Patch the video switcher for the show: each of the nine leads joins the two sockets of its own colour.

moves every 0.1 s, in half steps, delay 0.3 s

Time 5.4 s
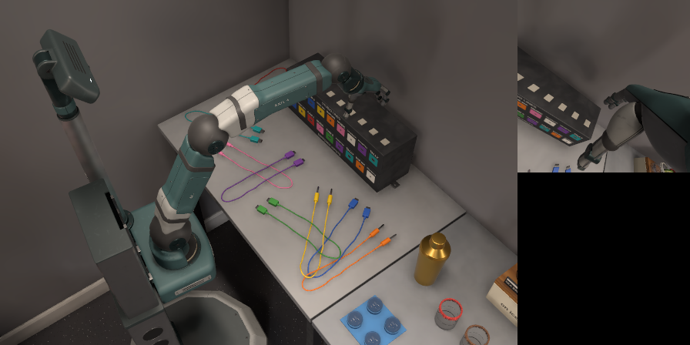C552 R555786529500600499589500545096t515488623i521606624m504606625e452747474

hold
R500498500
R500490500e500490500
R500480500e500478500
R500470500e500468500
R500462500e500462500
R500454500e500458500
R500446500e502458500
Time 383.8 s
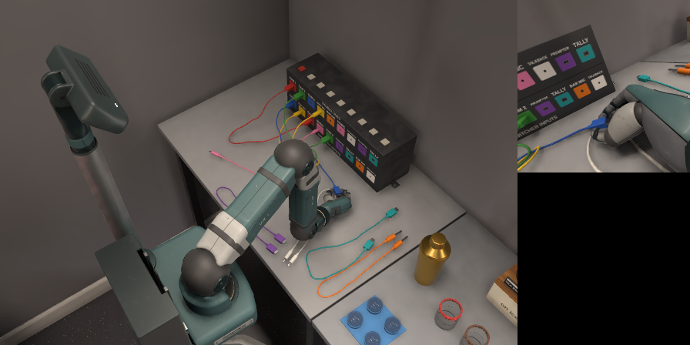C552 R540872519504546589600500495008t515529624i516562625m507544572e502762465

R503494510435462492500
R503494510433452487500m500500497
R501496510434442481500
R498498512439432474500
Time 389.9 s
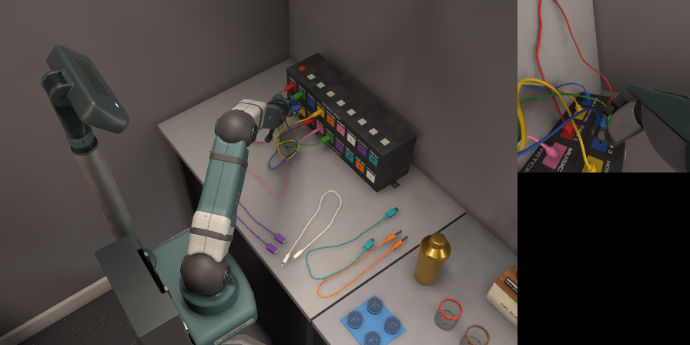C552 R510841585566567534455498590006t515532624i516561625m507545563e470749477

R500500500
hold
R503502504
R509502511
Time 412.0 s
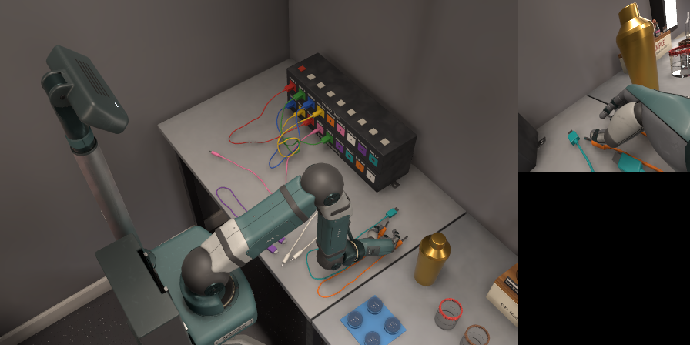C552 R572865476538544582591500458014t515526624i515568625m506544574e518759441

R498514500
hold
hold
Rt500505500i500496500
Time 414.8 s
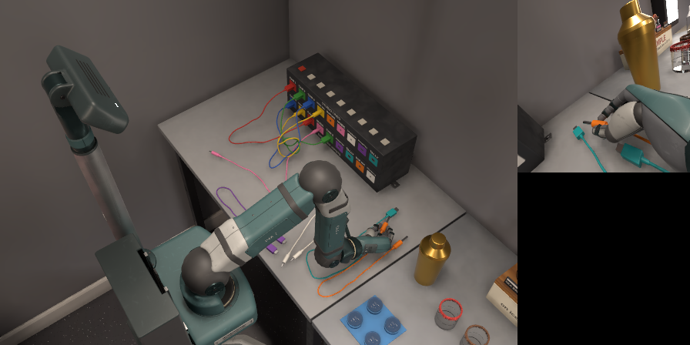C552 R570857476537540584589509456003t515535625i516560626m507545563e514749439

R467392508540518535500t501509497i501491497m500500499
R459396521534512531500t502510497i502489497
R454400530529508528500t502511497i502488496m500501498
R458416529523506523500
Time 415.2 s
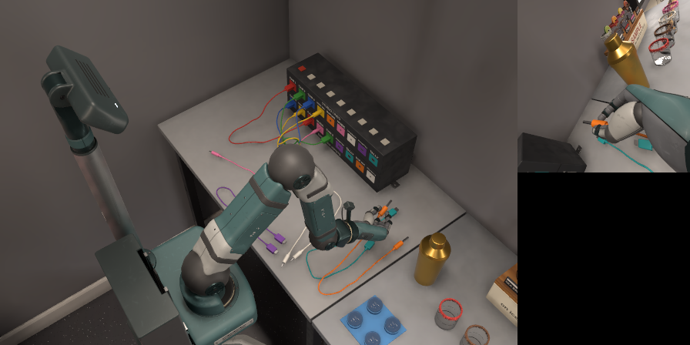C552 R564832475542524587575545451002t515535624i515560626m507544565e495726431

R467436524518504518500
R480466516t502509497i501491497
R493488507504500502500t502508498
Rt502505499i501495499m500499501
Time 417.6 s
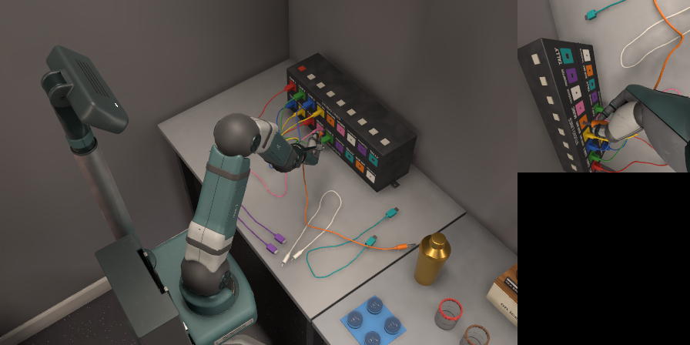C552 R522829543534503594516598491001t515536624i516560626m507545563e473726454

R522532545
R516514520500500500500
Rt502508497i501490496
R502498500t502507498i501491497
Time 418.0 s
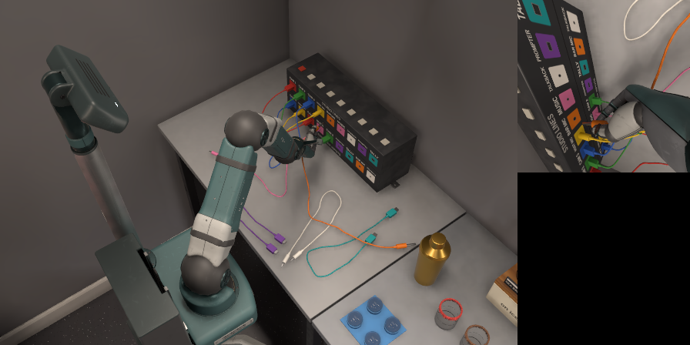C552 R524841558534504594512599492001t515536624i516560626m507545563e477739466

Rt501504498i500495498
Rt501505499m500500502
R500500500m500500503
hold
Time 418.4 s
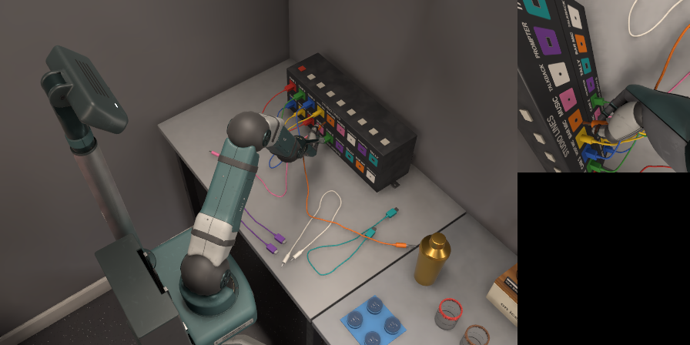C552 R525841559534504594512599492002t516535624i516560626m507545563e477740467

R504500501
R512502500502502498500
R516502500
R514500504502502500500
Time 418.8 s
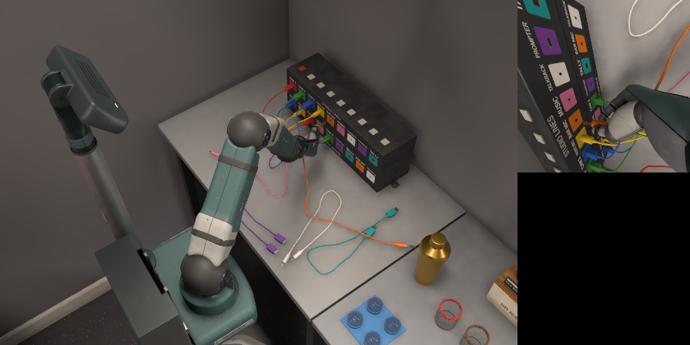C552 R525841559534504594512599492002t516535625i516560625m507545566e477740467

R511500506502502500500
R509500505
R507500505
R506500503
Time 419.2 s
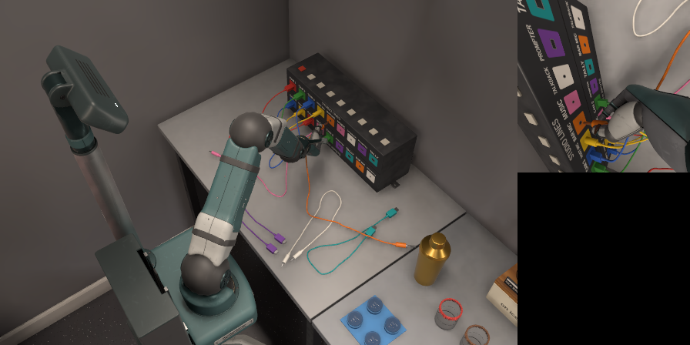C552 R528841560536502593512599493002t516535625i516560625m507545566e479741467

R504500502
hold
hold
hold
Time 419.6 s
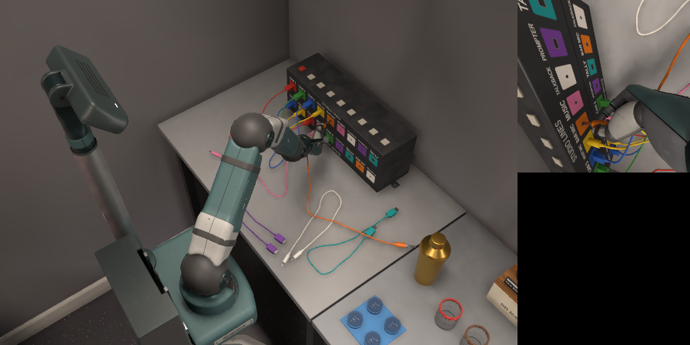C552 R529841561536502593512599493002t516535625i516560625m507545566e479742468

R499498506t501506498i501493498m500499501
R498498512t501507498
R501498510m500500499
R505500507i501492498
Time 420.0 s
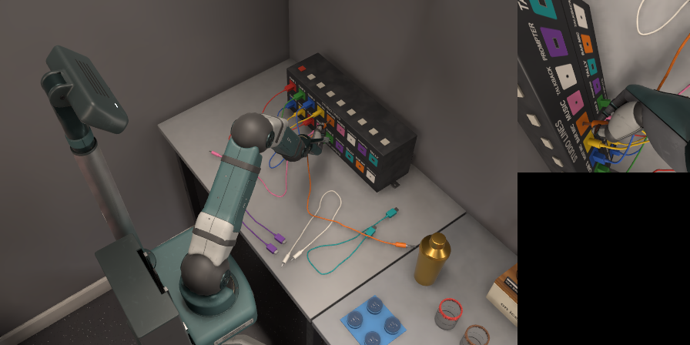C552 R529841561536502593512599493002t516535625i516560625m507545566e479742468

R506500503t500506498
hold
hold
hold
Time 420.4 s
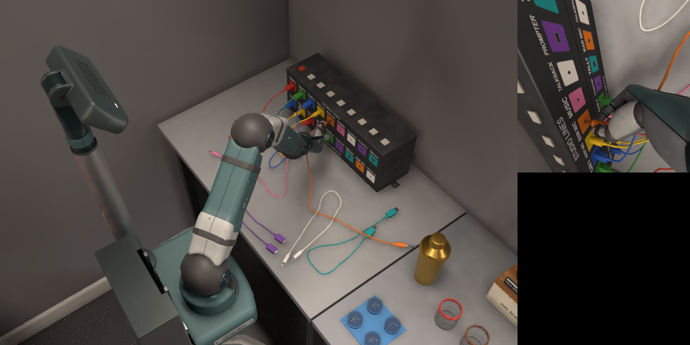C552 R530841563536502593512599493002t516535624i516560626m507544565e479743468

R505500505t500507498
R509500507t501508498m500500499
R511498509i501491497
R511498509500500500500t502510497i502489497m500501498
Rt502512497i502487496
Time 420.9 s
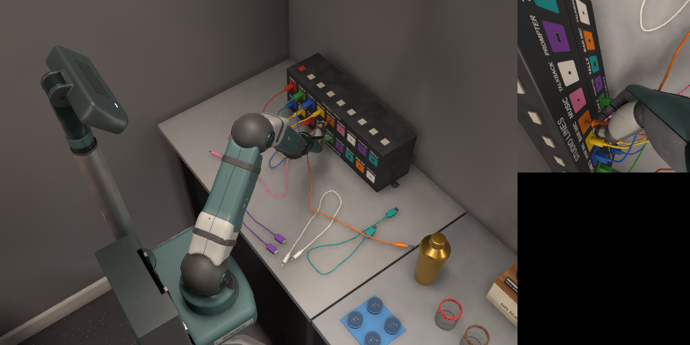C552 R530841563536502593512599493002t515535624i516560626m507544565e480743469

R505498505t503513496i502486496
Rt503515495i503485495
Rt503517494i503484494
hold
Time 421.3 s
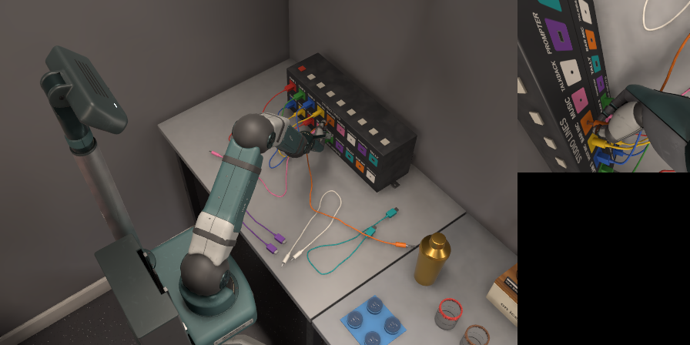C552 R531841564536502593512599493001t515536624i516559625m507545563e480744469

R505498505t503521491i503478490
R507498507t504525490i504476489
R509498507t504525489i502475488
R509498509
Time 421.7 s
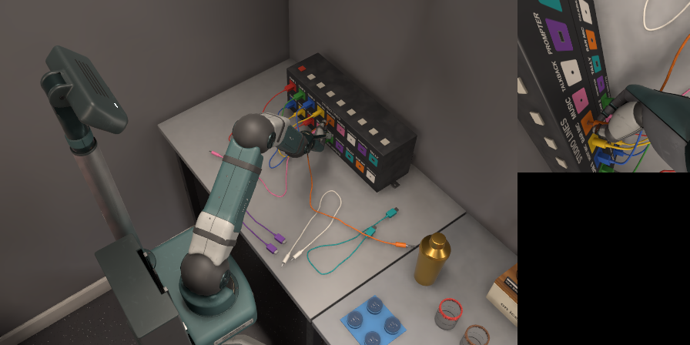C552 R531841564536502593512599493001t515536624i516559626m507545563e480744469

R506498513500500500500t503519492i502479490
R504496515t501519491
R506496519
R508494519
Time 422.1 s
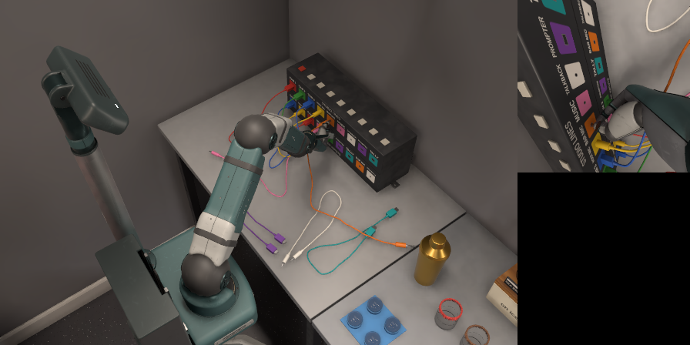C552 R534841564537503593512599492000t518542622i516554624m507545563e481744469

R506494517502500498500t499515493i503482492
R508494519t496495503i499506502m499498506
R510494519t497497503m499498511
Rt497499502
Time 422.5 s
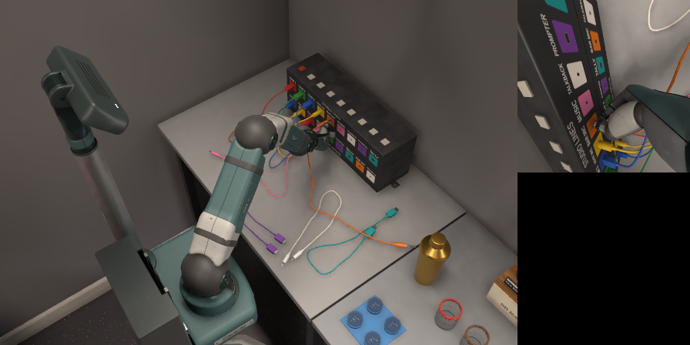C552 R534841565537503593512599492000t519544622i517553624m507545563e481745469

Rt498502499i499501500
R503500510t500511495i501490496m500501499
Rt501520491i503482492m500500497
R500500502500500500500t502523489i504479490
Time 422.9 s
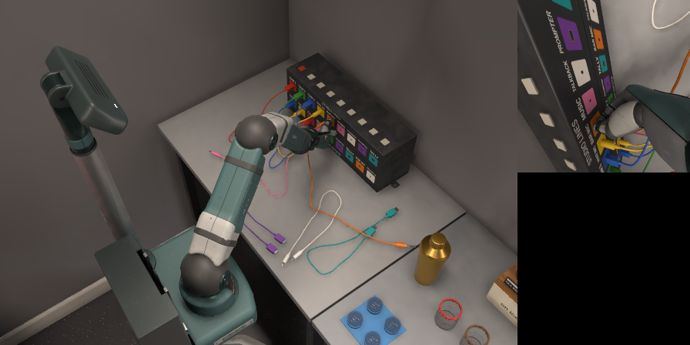C552 R535840566537502593512599493000t516541625i517554624m506543573e481745469

Rm500500497
Rm500500497
Rm500500497
Rt501520490m500500497
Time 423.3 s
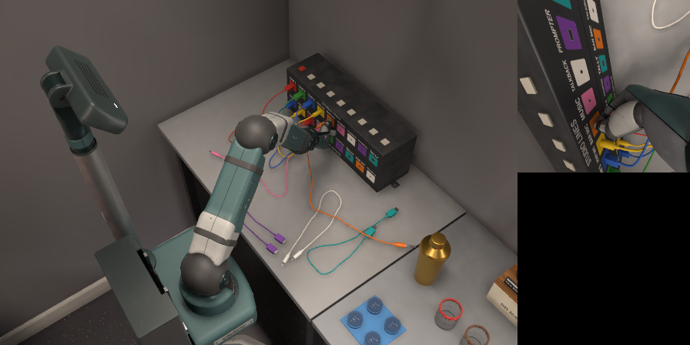C552 R535841566537503593512599492000t518544623i518553624m506543571e481745469

R500500500500500500500m500500497
Ri504480490m500500497
Rt501519490i504481490m500500497
hold
Rt501518490i504482491m500501498
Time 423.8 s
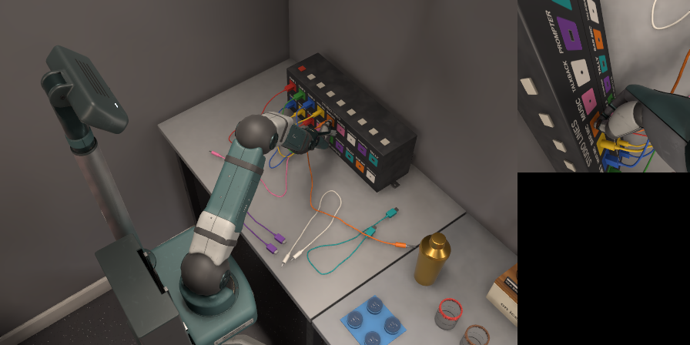C552 R535841566537503593512599492000t517544623i517553624m506544565e481745469

Rt501517490i504484491
R501498504t500506495i502494496m500500502
R503496508502500500500t498487500i499511501m500500505
Rt498475502i499522504m500499509
Rt498476502i498524504
Rt499484502i498525504m500500505
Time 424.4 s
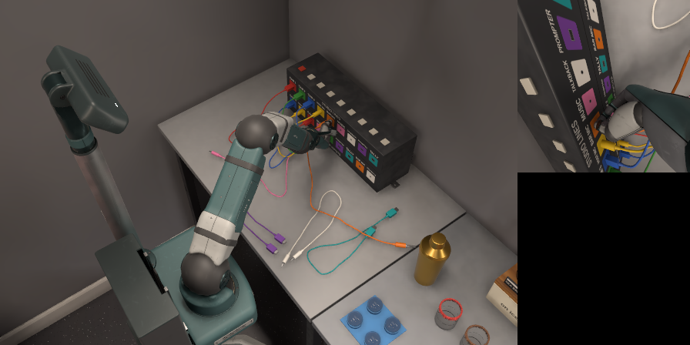C552 R535841566537503593512599492000t517542621i517554622m506544566e481745470

Rt500494501i498524503
Rt500499500i498525502m500500502
Rt500501500i497527502
Rt500502500i497529502
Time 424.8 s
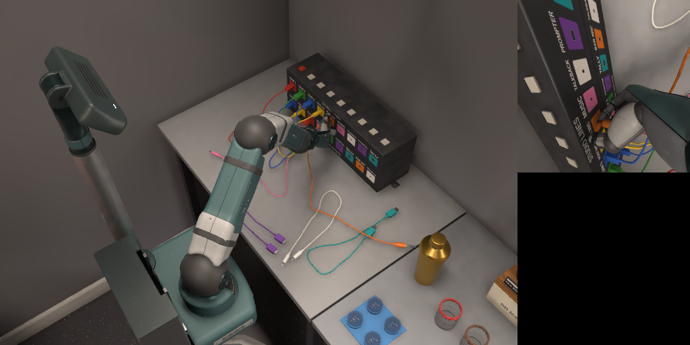C552 R535839566537502593512599493019t515519624i517562624m506544573e481745469

R499510504i497530502
R475504489500498500500i497531501
R452490468500494500500
R432474433500494498500i501492500
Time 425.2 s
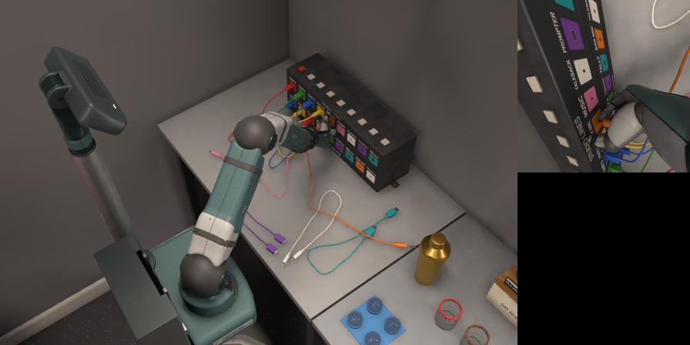C552 R535840566537502593512599493026t515520624i514579627m506544574e481745469

R434468415497490494500t500504500i502501501
R461472426483478476500t501519496i502484501m500500497
R489476448471464456500t500498500i501495499m499500500
R507478463461452443500i500497499m500500501
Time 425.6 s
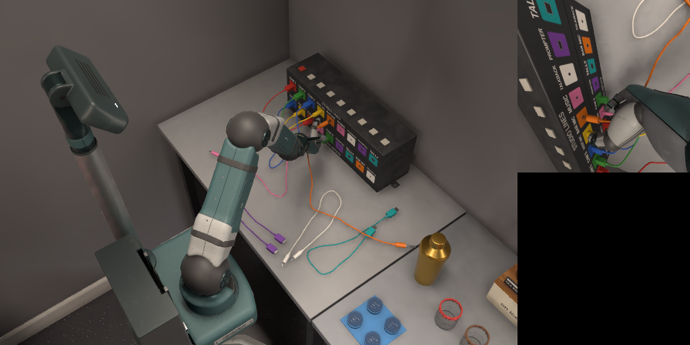C552 R523835554533502594515599493030t515521624i514588626m506544574e475734462

R514478470458446436500i500497499
R517478474456444436500i500497500
R515478476454442438500t500503500i500497500m500500499
R515474478453440440500t502523495i502479496m500500497
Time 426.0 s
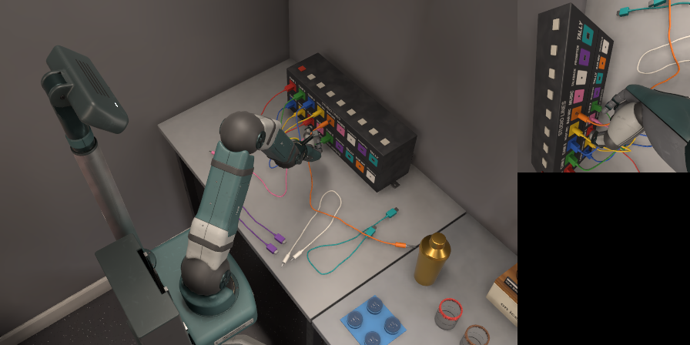C552 R522831545505520598556581481028t515521624i515583626m506544575e475727454

R513474477453438441500t500500501i500495500m500500499
R513476479453436443500t501511498i502483497m500500499
R511476481453432443500t499487502i499507501m500500502
R509478481455430446500
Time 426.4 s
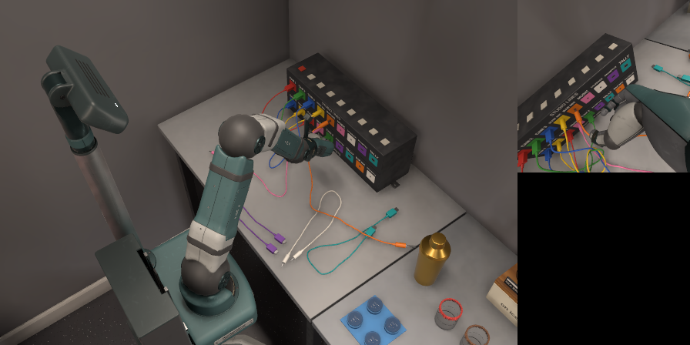C552 R524827539481555581591541493008t516532622i516568624m506544573e474723447

R509478481455430446500
R506478483454426448500
R504482484456428452500
R502486486465440461500
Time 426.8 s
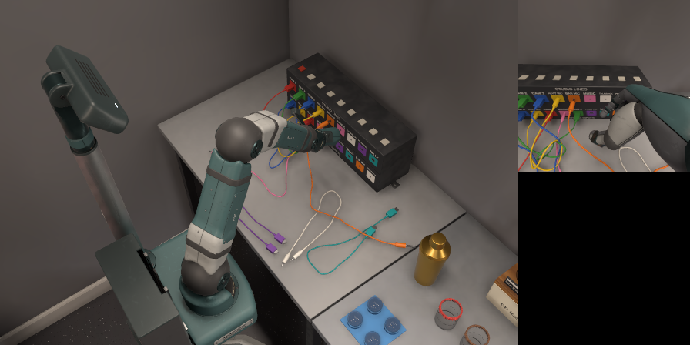C552 R526824533478587544594506534023t515521624i515574625m506544574e473720443

R503490490475456473500
R501494494488476486500
hold
R500500502500500500500
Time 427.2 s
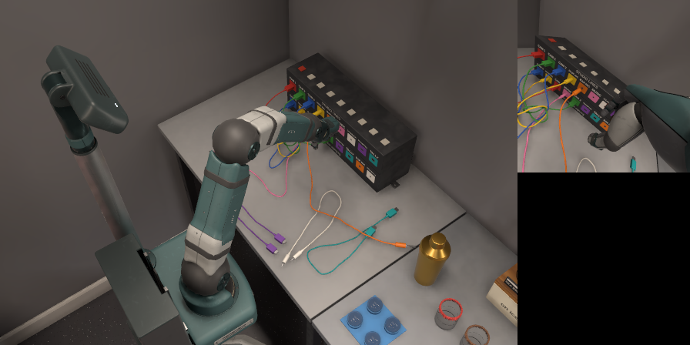C552 R527821529493599513570496571025t515519624i515574625m506544575e472719441

hold
R498502504498496498500t500505500i500496500
R492504517492478487500
R485508534483456474500i500496500
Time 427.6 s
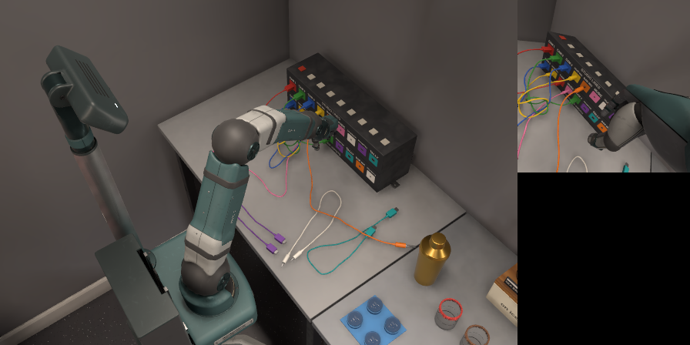C552 R527821529495599511568496573025t515519624i515574625m506544575e472719441

R479514552477438463500t500504500i500496500
R474518559473424456500t500503500i500496500
R472520561472420452500t500503500i500496500
R472520561474418450500t500501500i500499500
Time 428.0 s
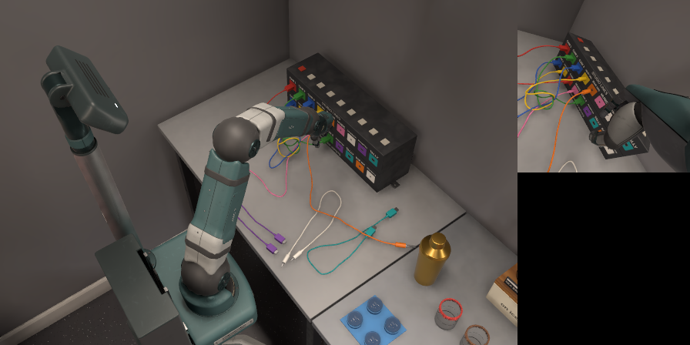C552 R525822535511599500543495590018t515524624i515570625m506544575e472721446

R470520561474420448500t501513497i502487497m500500498
R470520559476420449500t500501500i500499500m500500499
R472522557476422449500t501515496i502485496m500500498
R479524552480428451500t500497501i499503501m500500501
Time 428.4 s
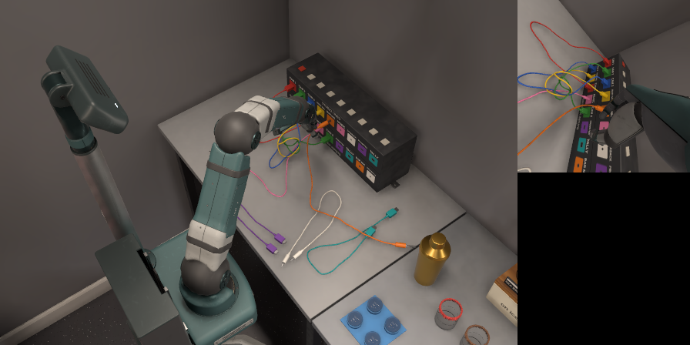C552 R521826548547588498484510598011t516528624i516565625m506544574e472727455

R497528538488454468500t499496501i498504501
R513530524494480485500i498509502
R513518510
hold
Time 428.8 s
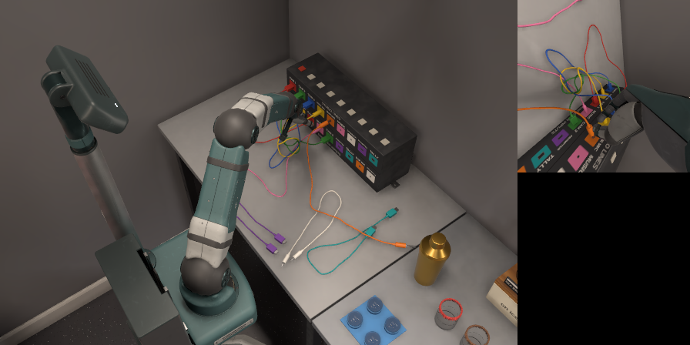C552 R518831559570569516448535578004t516533623i516561624m506544574e471733463

hold
R500500500
hold
R504508501
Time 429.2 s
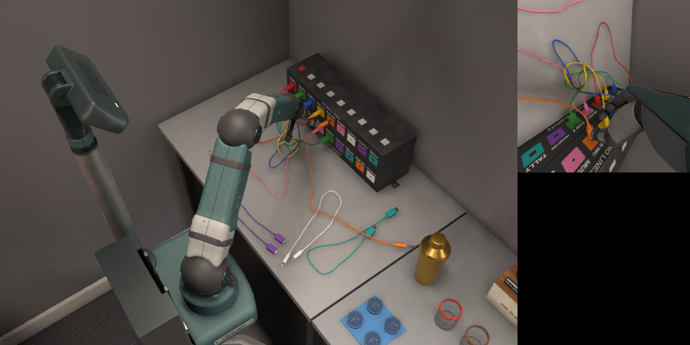C552 R520833561571568517447537576010t515529624i515565625m506544574e472735465

R506512501
R510516503500502500500
R512520504
R512522502500502500500
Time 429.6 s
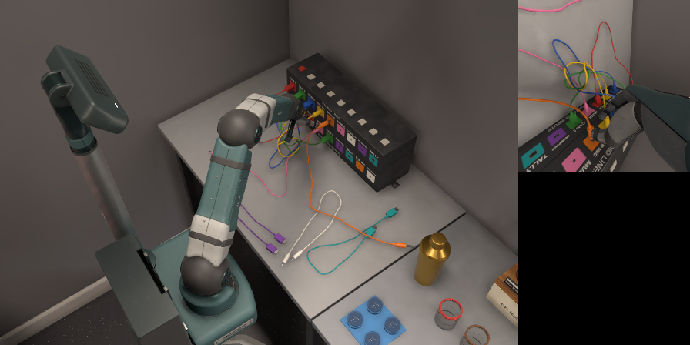C552 R521835561571568517447537576011t515529624i515565625m506544574e473736465

R512520502
R510516503502502500500
R506512503
hold
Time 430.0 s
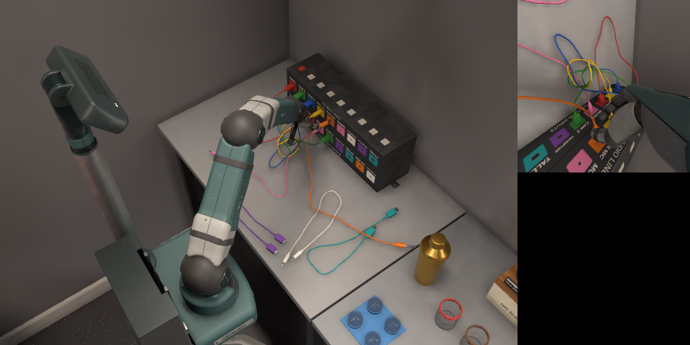C552 R523839562571568516448537577011t515529624i515565625m506544574e474739468

hold
Rt500505500i500496500
hold
Ri500496500
Rt500504500i500496500
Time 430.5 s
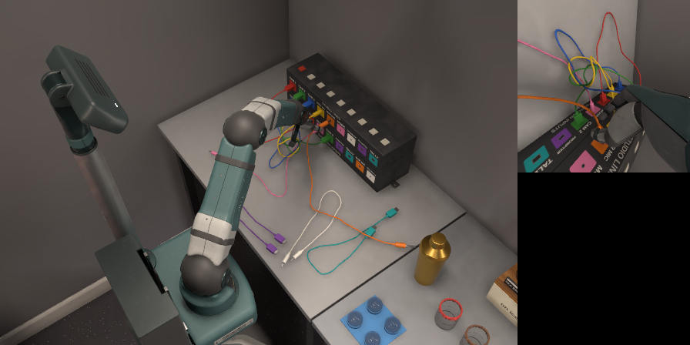C552 R524841562572568516448536578011t515529624i515565625m506544574e475740468

Rt500503500i500496500
Rt500503500i501496500
Rt500503500i501495500
Rt500504500i501495500
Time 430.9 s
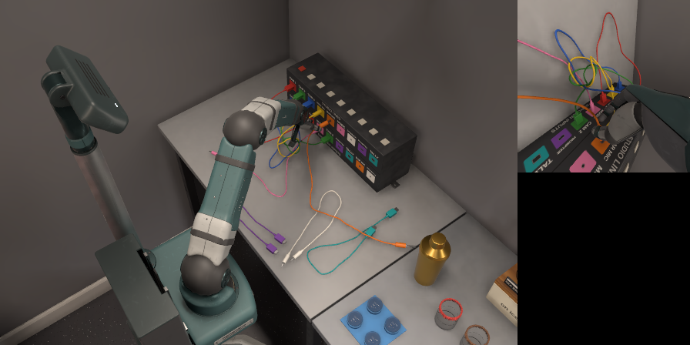C552 R524841562572568516448536578002t515534624i516560625m506544574e475740468

Rt500504500i500495500
Rt500499500i500495500
Rt500504499i500496499
Rt501509497i502491497m500500498
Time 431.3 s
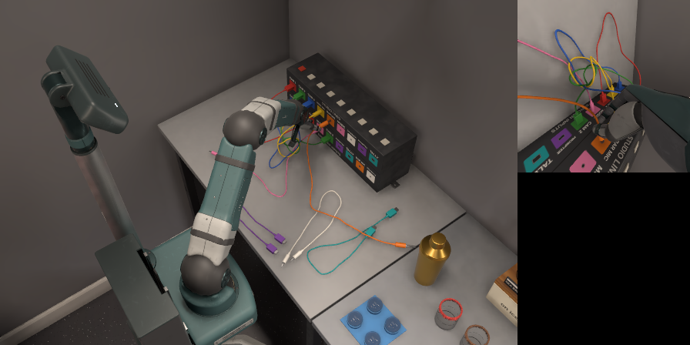C552 R524841562572568516448536578000t515537624i516556626m506544574e475740468

Rt501514496i502488495m500500497
Rt501514496m500500497
R502500500i502488495m500500497
R506500503m500500497
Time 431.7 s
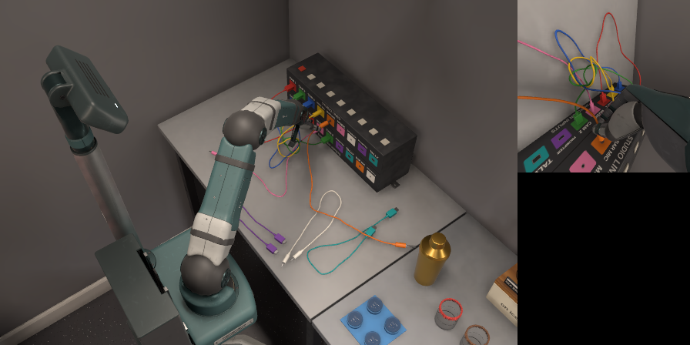C552 R524841562571568516448536578000t516537624i517553626m506544573e475740468

R509500505t500507497i501492497m500500497
R511500506500502500500t500509497i501490497m500500497
R513500506t501510497i502488496m500500497
R515498506t501513496i503487495m500500497
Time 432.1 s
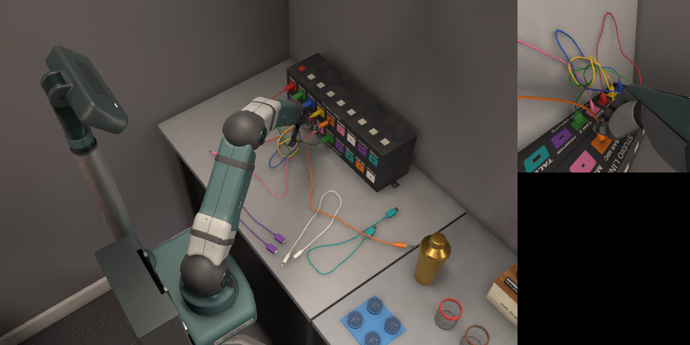C552 R524841562572568516448536578000t516539624i517554626m506544570e475740468

R517498508t500515495i502486494m500500497
R519500509t500516494i502484493m500500497
R521500509502502500500t499516494i502483493m500501498
R525500511m500501498
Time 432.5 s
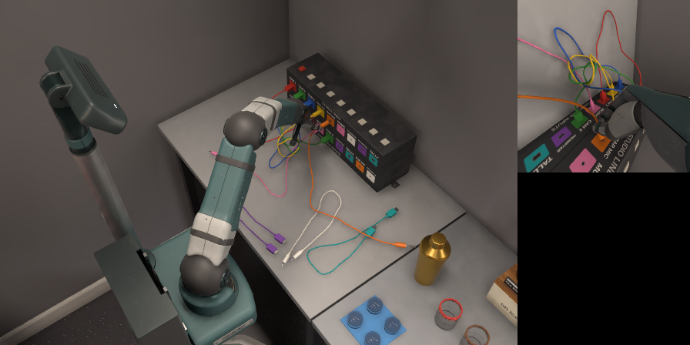C552 R525840562571568515449536578000t517539624i518554626m506544566e476741469

R527500512502502498500
R529500512
R531500512
hold
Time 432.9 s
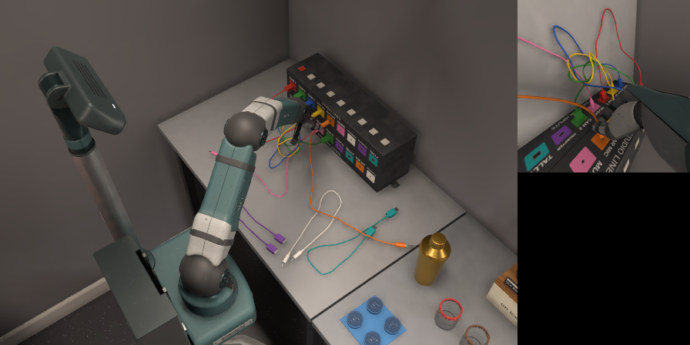C552 R526840563571569514449536578000t518539624i517554626m506545563e476742469

R523504507
hold
hold
R522502505500502500500
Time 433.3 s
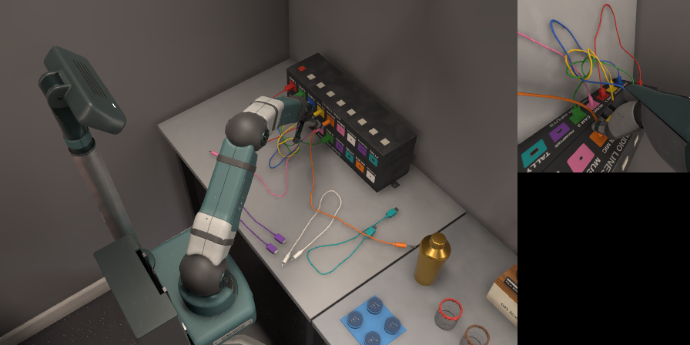C552 R528840564572568514450536578000t519540624i517555626m506545563e477742469

R524502505
R526502503
R526502503502502498500
hold
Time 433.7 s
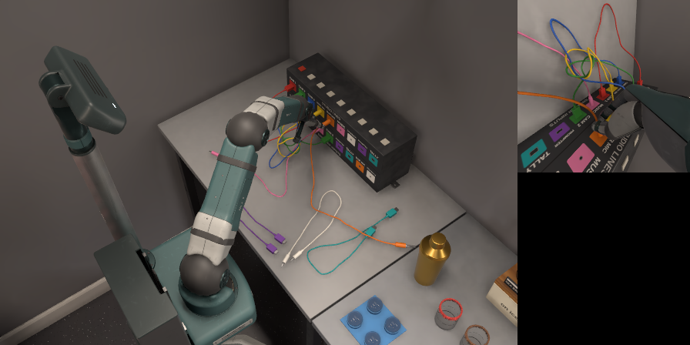C552 R529840564572569514450537579000t519540624i517555626m506545563e477743470

hold
R510502501
R500500498502500500500
R498500498t498509496i501488495m500499503
